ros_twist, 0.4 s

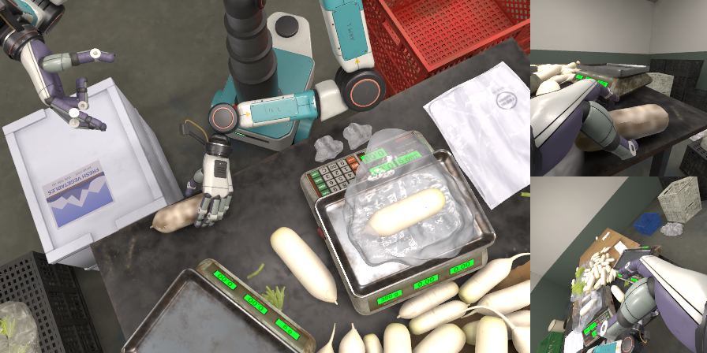R 475 -44 415, -23 94 -25, 95 17 -26, 93, tips 15 -10 122, 24 103 119, 6 105 123, -9 31 78, -19 32 71. L 559 72 46, 65 -37 -66, -70 -63 -34, 80, tips 15 0 122, 21 -97 121, 4 -94 123, -12 -95 120, -28 -94 102. Camera 703 362 1070, -25 -14 -96, -32 95 -6

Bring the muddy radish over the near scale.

right_twist: {linear: {x: -0.002, y: -0.006, z: 0.001}, angular: {x: 0.00, y: 0.00, z: -0.01}}
right_gripper: {position: 0.093}
right_thumb: {thumb_x: 0.000, thumb_y: 0.000, thumb_z: 0.000}
right_index: {index_x: 0.000, index_y: 0.000, index_z: 0.000}
right_middle: {middle_x: 0.000, middle_y: 0.000, middle_z: 0.000}
right_ring: {ring_x: 0.000, ring_y: 0.000, ring_z: 0.000}
right_little: {little_x: 0.000, little_y: 0.000, little_z: 0.000}
left_twist: {linear: {x: 0.013, y: -0.015, z: -0.034}, angular: {x: 0.00, y: 0.00, z: -0.01}}
left_gripper: {position: 0.067}
left_thumb: {thumb_x: -0.001, thumb_y: -0.013, thumb_z: 0.000}
left_index: {index_x: 0.000, index_y: 0.013, index_z: 0.002}
left_middle: {middle_x: 0.000, middle_y: 0.006, middle_z: 0.000}
left_ring: {ring_x: 0.000, ring_y: 0.000, ring_z: 0.000}
left_little: {little_x: 0.000, little_y: -0.003, little_z: -0.003}
